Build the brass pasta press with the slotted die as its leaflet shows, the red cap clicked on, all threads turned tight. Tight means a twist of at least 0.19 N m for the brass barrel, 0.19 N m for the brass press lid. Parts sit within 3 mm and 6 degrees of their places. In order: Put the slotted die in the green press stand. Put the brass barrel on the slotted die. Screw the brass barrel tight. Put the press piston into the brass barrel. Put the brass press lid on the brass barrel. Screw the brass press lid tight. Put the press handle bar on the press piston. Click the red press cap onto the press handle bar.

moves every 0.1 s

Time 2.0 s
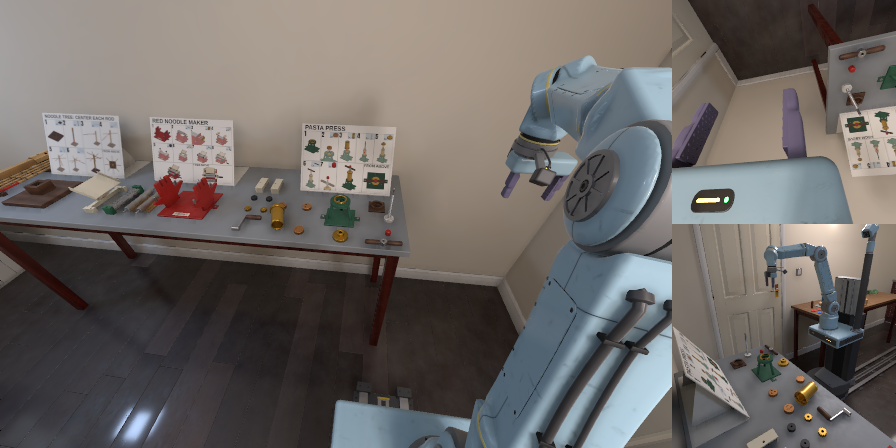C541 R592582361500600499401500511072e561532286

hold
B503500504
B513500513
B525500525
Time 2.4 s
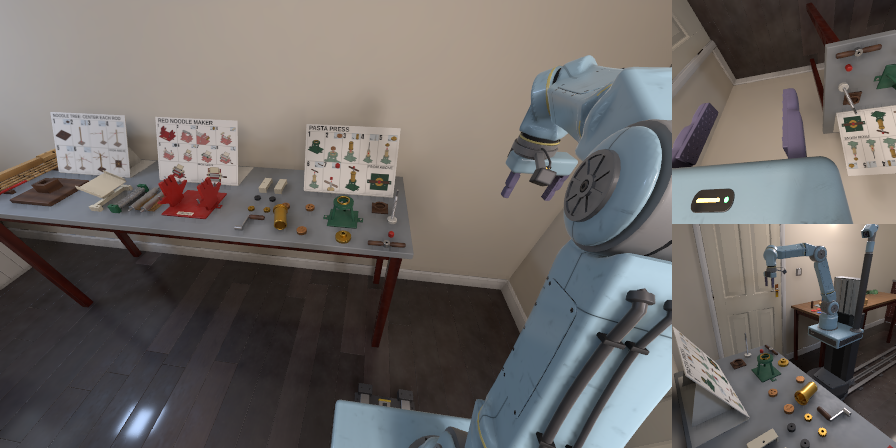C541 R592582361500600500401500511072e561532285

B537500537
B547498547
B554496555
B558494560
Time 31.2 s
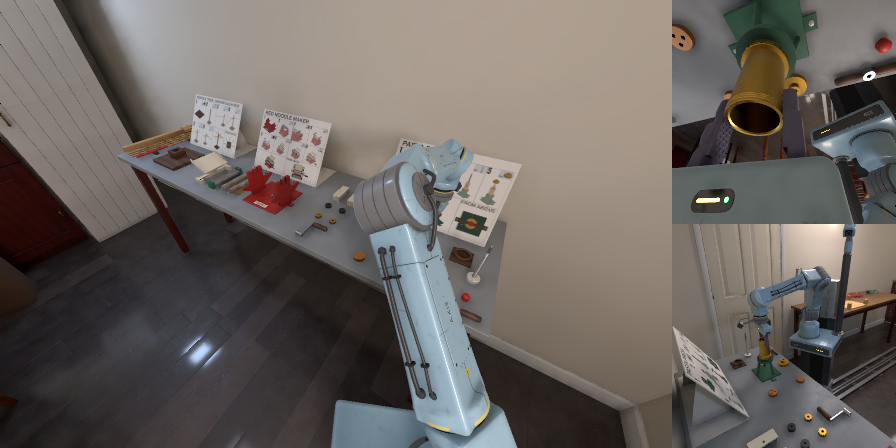C541 R568626388500600500574500433048e522560324

R492500494500547500500
R491500495500547500500
R491500497500546500500
R490500498500546500500
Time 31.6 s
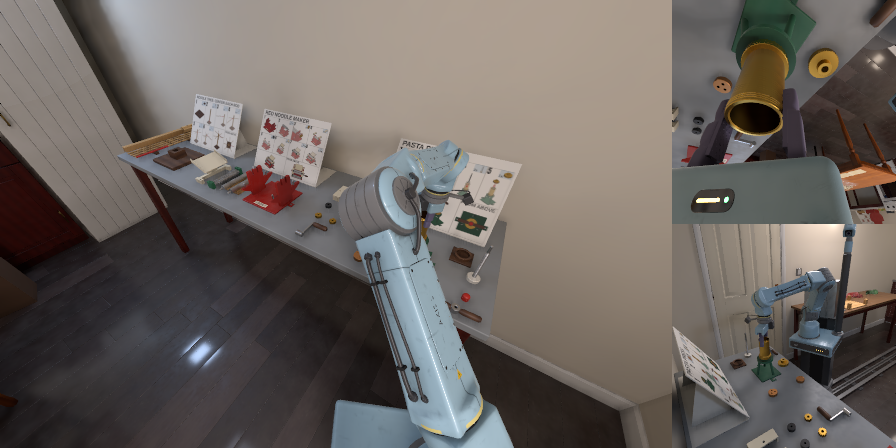C541 R564626386500600500513500401048e516561323

R490500500500546500500
R490500502500546500500
R491500504500546500500
R491500505500545500500
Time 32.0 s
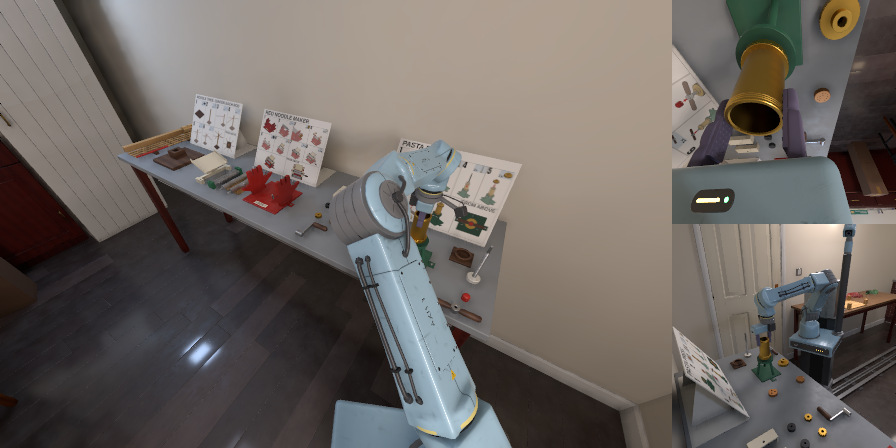C541 R560626387500600500447500415048e513563323

R493500505500538500500e493508503
R495500504500528500500
R498500502500515500500
R499500501500505500500
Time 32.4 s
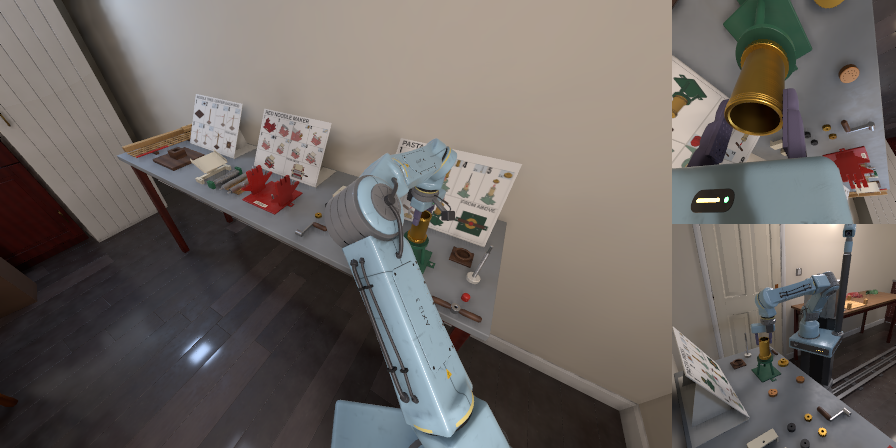C541 R559626389500600500421500439048e511566324

hold
hold
R499500499500500500510
R499500499500498500509
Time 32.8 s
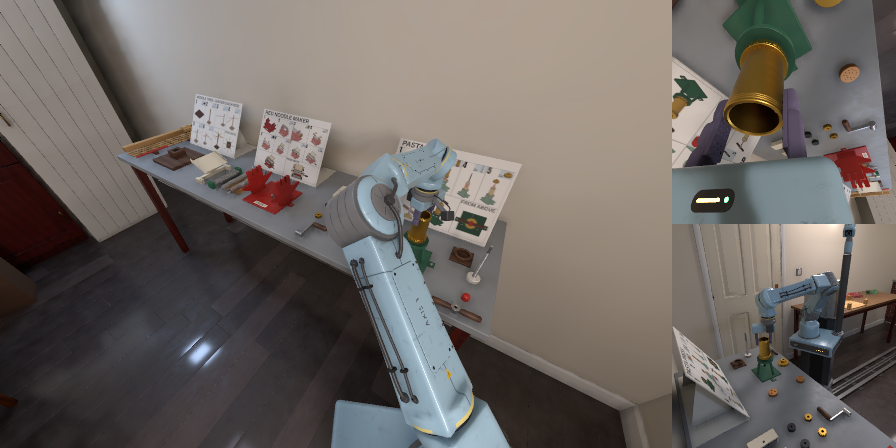C541 R558626388500600500421500439055e511566324

R500500497500487500500
R503500495500475500500
R506500494500464500500e507490495
R509500494500456500500
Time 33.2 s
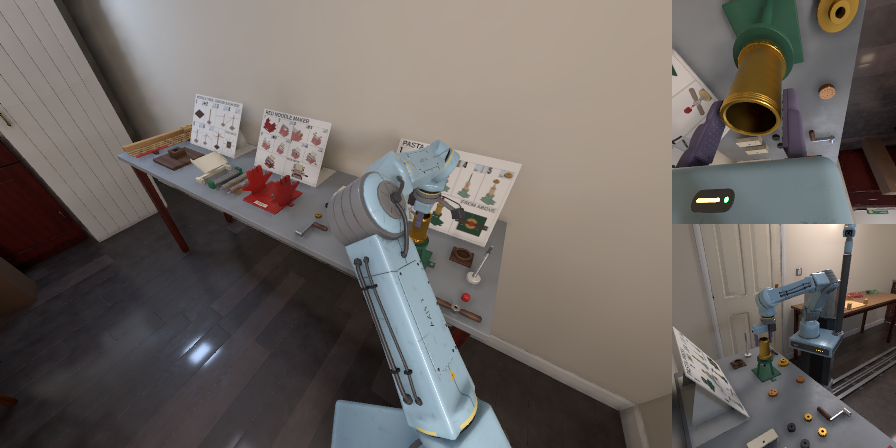C541 R560626386500600500453500412057e512563322

R511500495500453500500
R511500498500453500500
R511500500500453500500
R511499502500452500500
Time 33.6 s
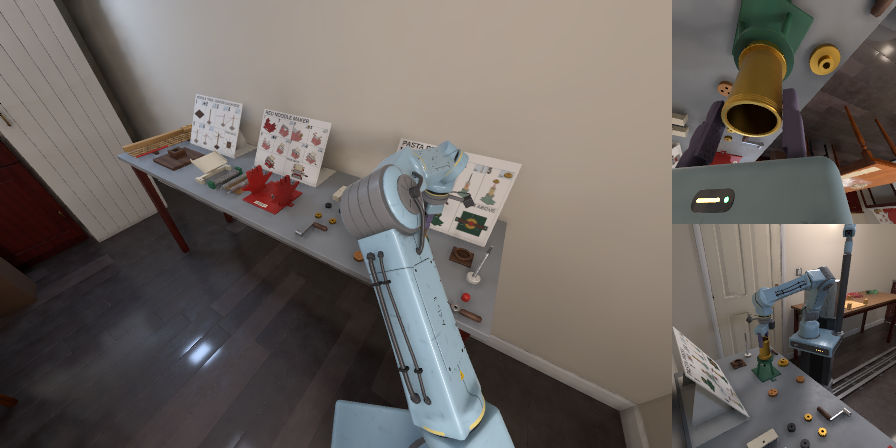C541 R565626386500600500522500402057e517560322

R511499503500451500500
R511500506500450500500
R509500508500449500500e513500505
R507500510500447500500e513501505
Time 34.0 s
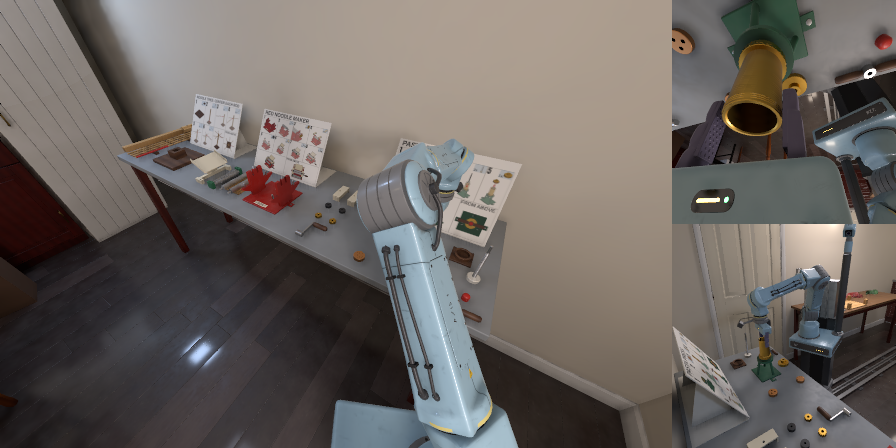C541 R569626389501600500583499445057e523559323

R506500511500447500500e514500505
R504499512500446500500e514500505
R501500512500446501500e512501505
R498500512500446500500e512500504
